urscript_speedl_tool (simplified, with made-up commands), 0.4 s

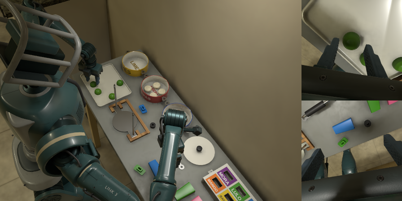R 107 968 502, 1 100 0, 33 0 -94, 110. L -252 1175 1007, 0 100 0, 93 0 -38, 46. Base. Camera 1214, 3 80 60, 100 -4 0

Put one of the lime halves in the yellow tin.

right: speedl(in_tool([0.000, 0.000, 0.000, 0.00, 0.00, 0.00]), a=5)
right: rq_move(0)
left: speedl(in_tool([0.000, 0.001, 0.020, 0.00, 0.00, 0.00]), a=5)
left: rq_move(149)
set_base([0.000, 0.000, 0.000])
